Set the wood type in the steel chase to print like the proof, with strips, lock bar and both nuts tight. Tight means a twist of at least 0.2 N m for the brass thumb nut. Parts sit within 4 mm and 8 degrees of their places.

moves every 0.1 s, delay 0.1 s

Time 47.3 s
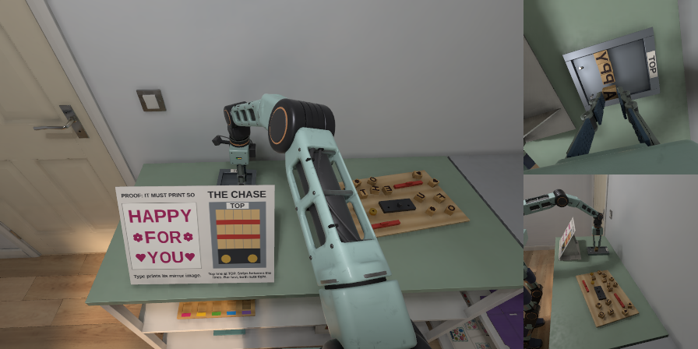C545 R482671416499600500504500600029e516564344

R499503501500500499500
R499507501499499499500
R499511501
R500514500
R500514500
R500512500
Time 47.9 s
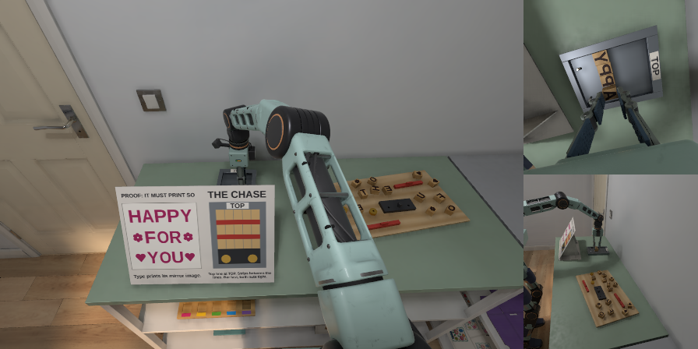C545 R482675416500600499503501600029e515568344

R500508500
R500504500
hold
hold
R500500500500500500515
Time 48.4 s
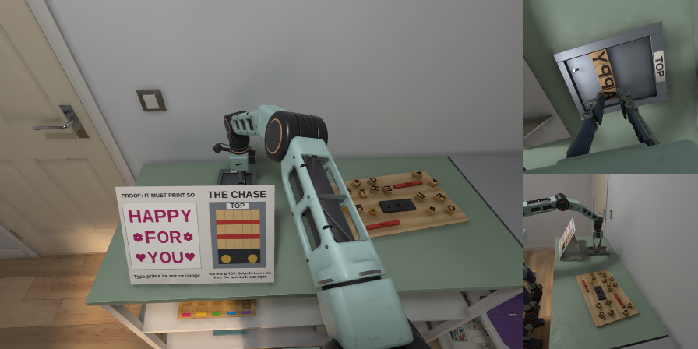C545 R482679416500600499503501600029e514570345

R500500500500500500505
hold
hold
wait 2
R500489500
R503478500
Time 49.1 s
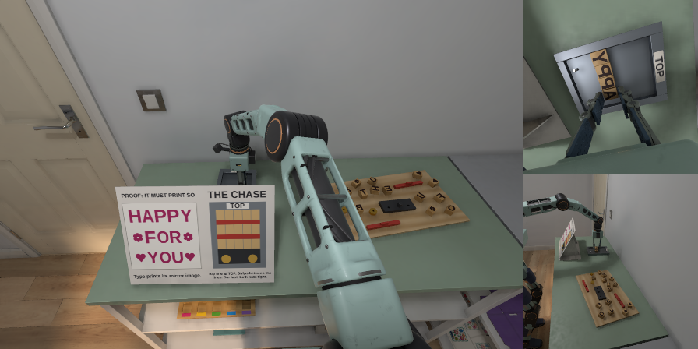C545 R482679416500600499503501600034e515570345

R518474500500503500500
R536480500500507500500
R550488500500513500500
R557494499500520500500
R559498499500524500500
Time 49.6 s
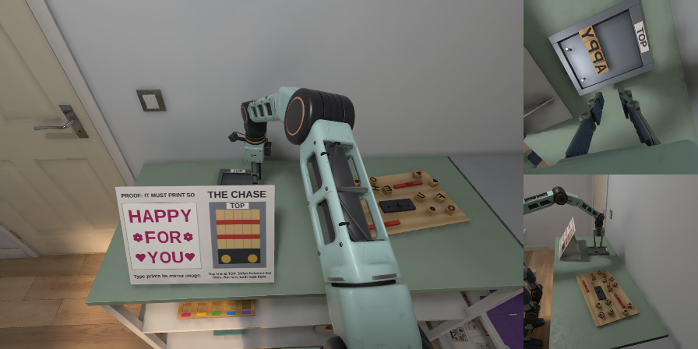C545 R498668416500600500517500598034e523559343

R561499499500526499500
R559499499500527500500
R559500499500527500500
R561500499500527499500
R560500500500527500500
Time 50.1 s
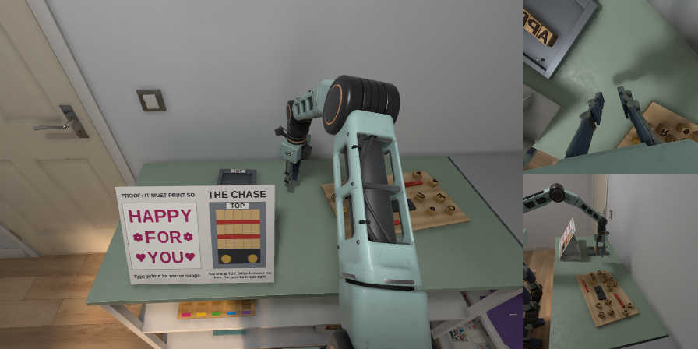C545 R530668415500600500562500578034e538553341

R560500500500527500500
R560500499500526500500
R560500499500526499500
R560501499500527499500
R559500500500527500500
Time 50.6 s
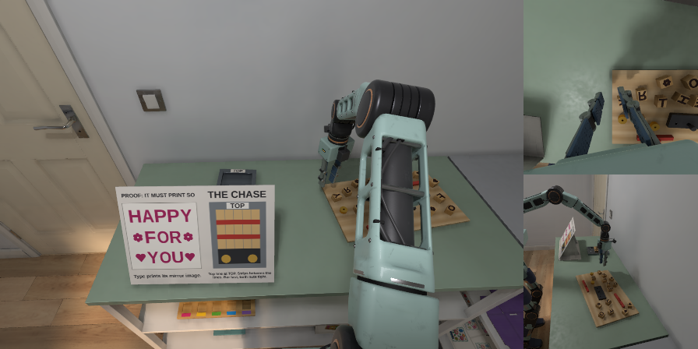C545 R563668415500600500592500539034e551554339

R560500500500527500500
R561501500501526500500
R559502500501525499500
R555503499500520499500
R547505500500514500500
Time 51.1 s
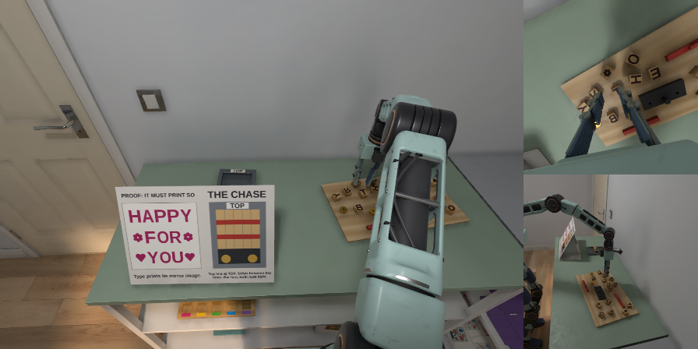C545 R595668415500600501600500491034e564563339

R535510500500508500500
R522513500
R511509500
R503503501501500499500
R500500500
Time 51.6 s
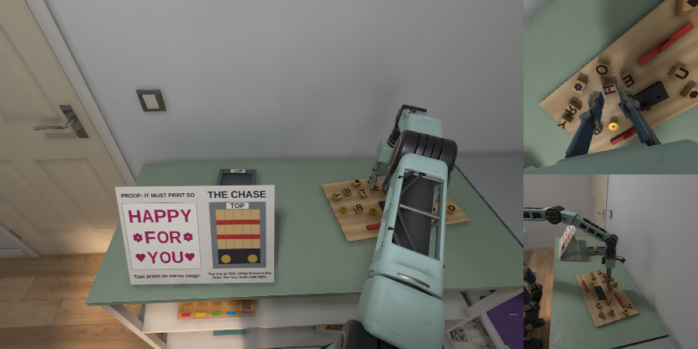C545 R609673414500600500598500481034e572577339

hold
hold
R499505500501500499500
R498510500
R499512500
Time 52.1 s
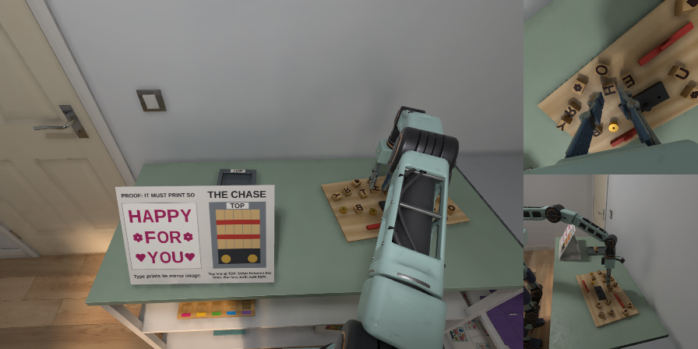C545 R609674414501600502598499481034e571575339

R500511501501500500500
R500508501
R500505500
hold
hold
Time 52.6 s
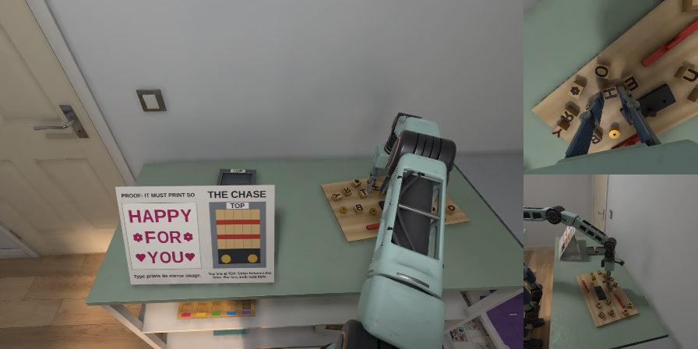C545 R609678415501600503598499481034e571577339

R500500499500500500488
hold
R500500500
hold
hold
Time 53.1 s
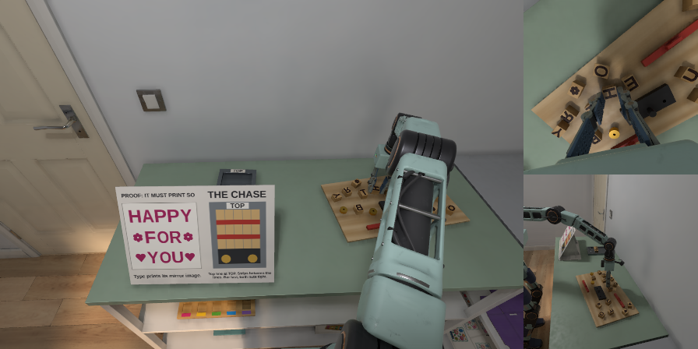C545 R609678414501600503598499481029e572577339

hold
R500487500500500500504
R497475500
R484467500500497500500
R466471500499492500500
R451479501499484500500
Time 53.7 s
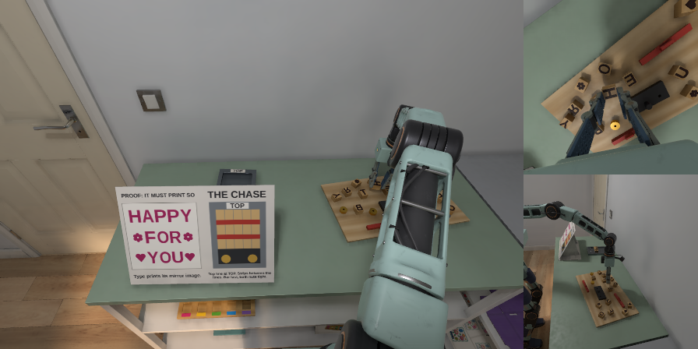C545 R608672415501600503598499481029e570569338

R441490500499477500500
R437497500499472500500
R437499500499471501500
R437499501499470501500
R438499501499471501500
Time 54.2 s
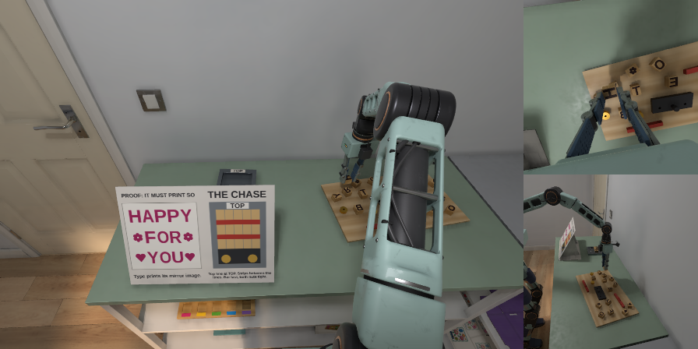C545 R579664415501600502598499520029e557553338

R437500500499471501500
R437500500500471501500
R436500500500470501500
R436500501500470501500
R436500501500470501500
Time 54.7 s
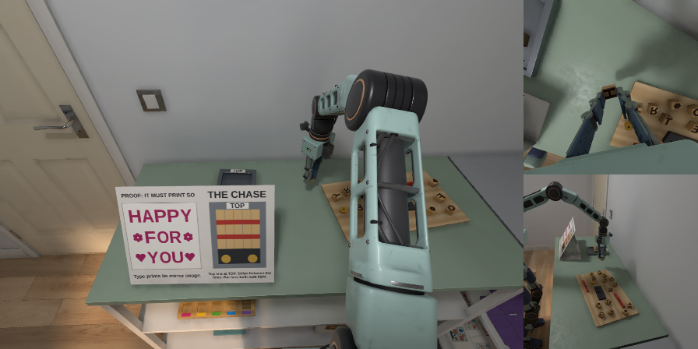C545 R541664415499600501569500572029e544549339

R438500500500471501500
R438501500501471501500
R438502501501472501500
R441504501501477500500
R448509500500483500500
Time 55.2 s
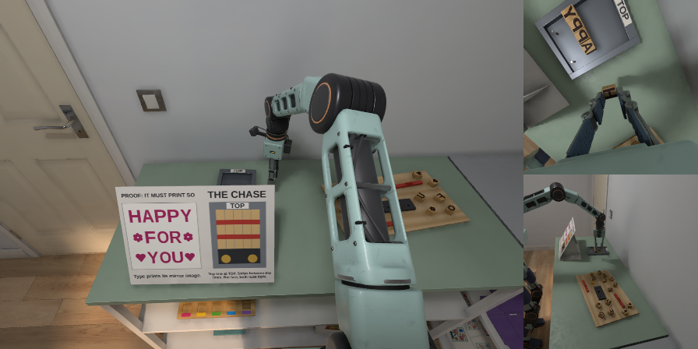C545 R510664415498600501525500597029e531553341

R464515501500491501500
R480518500501496501500
R493513500
R498504500
hold
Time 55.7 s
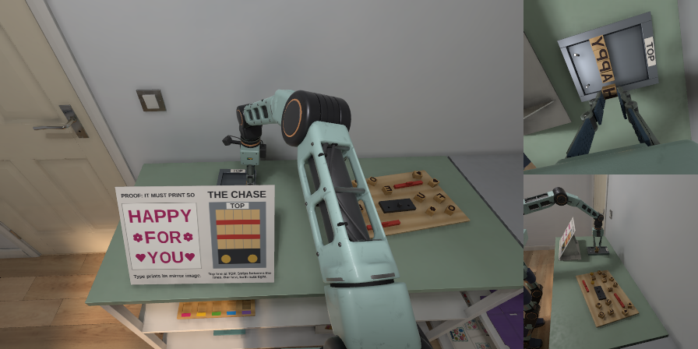C545 R490671415497600501503499600029e522560343

hold
R500502500499500499500
R499505501
R499508501
R500509500
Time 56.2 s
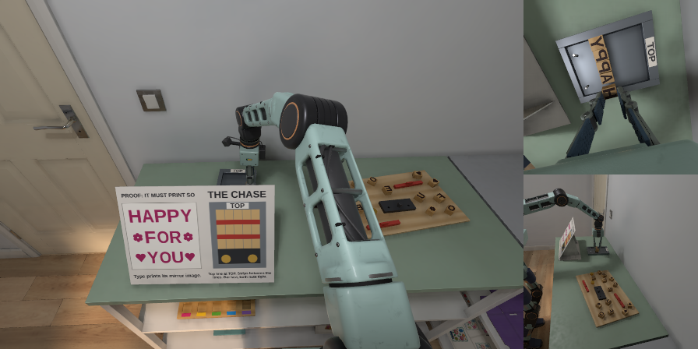C545 R489673416498600500503500600029e521562344

R497507500500500500500
R493504500
R494501501
R497500500
R499501500
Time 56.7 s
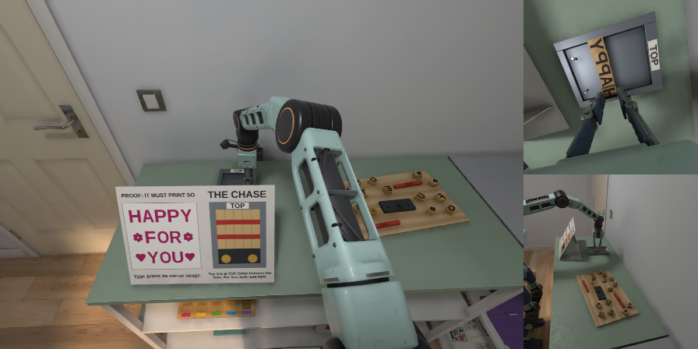C545 R488675416498600500503500600029e519564344

R499503500
R499506500
R499508500
R499508500
R499506500
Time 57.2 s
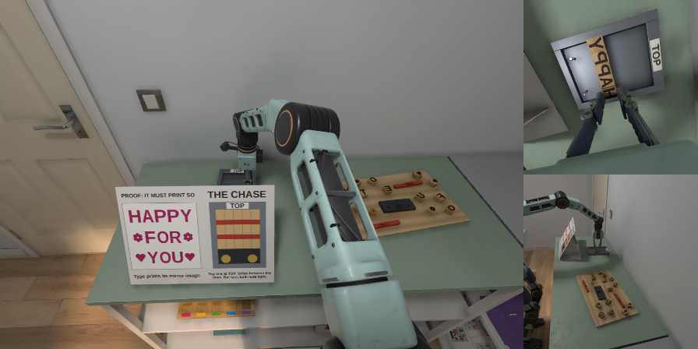C545 R487678416498600500503500600029e519566345

hold
hold
hold
R499500500500500500515
R499500500500500500505
hold
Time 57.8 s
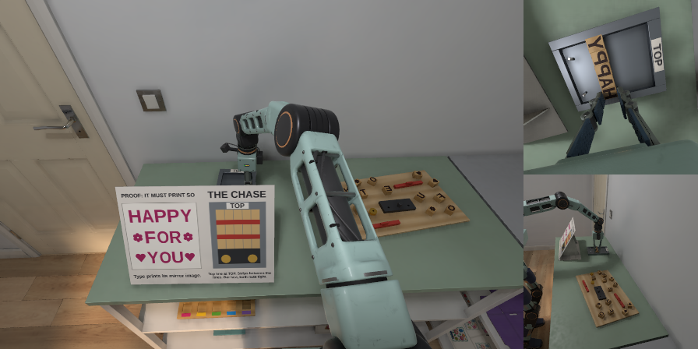C545 R487679416498600500503500600030e519567345

hold
hold
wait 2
R501487500
R505476499
R521474493500503500500e520473494
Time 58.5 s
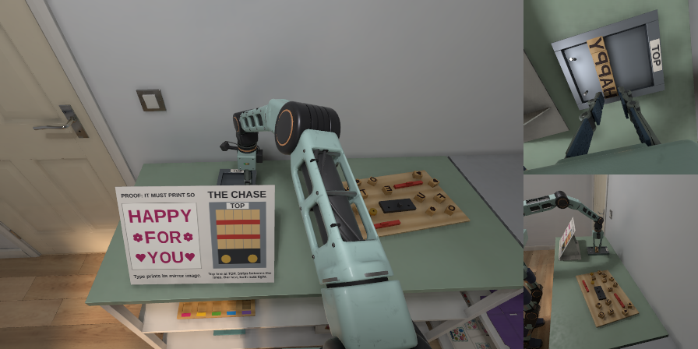C545 R487677416498600500503500600034e519566344

R539481485500507500504e530466491
R553488482501513501500e532464488
R559494479501519501507e532467485
R562498477501522500500
R561500478501522500500
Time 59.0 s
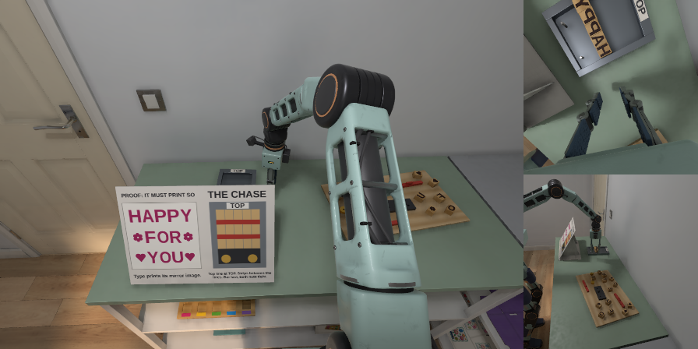C545 R512668407498600503526498597041e533548339

R561500478501523501500
R561500478500523501500
R560500479501522501500
R559500479501522501500
R561500478501523501500
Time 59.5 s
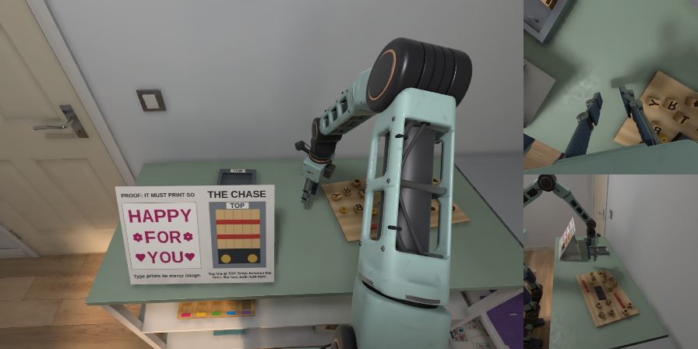C545 R541668397497600506560496580041e548536330

R561500478501523502500
R561500478501523502500
R561500478501523502500
R560500478501523502500
R560500480501522502500
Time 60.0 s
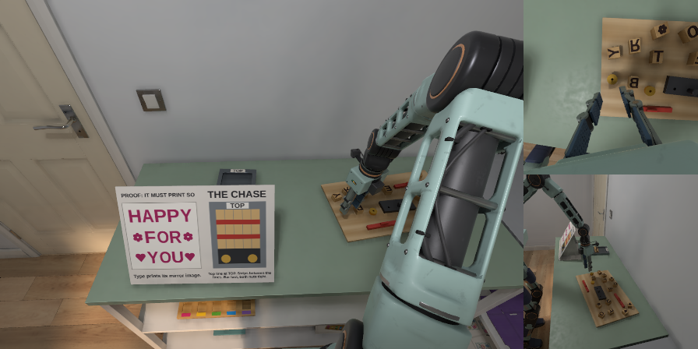C545 R578668384497599510590498543041e563532321

R557503481501518502500
R551506482501513501500
R537510486501507500500
R523513491500503500500
R511509496
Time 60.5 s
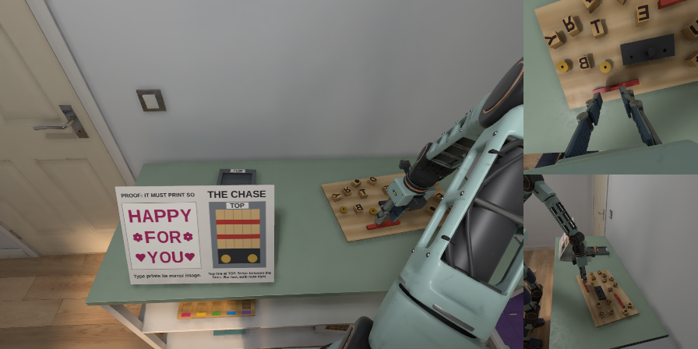C545 R603671374497599513598500520041e578535314

hold
hold
hold
hold
hold
R501505501
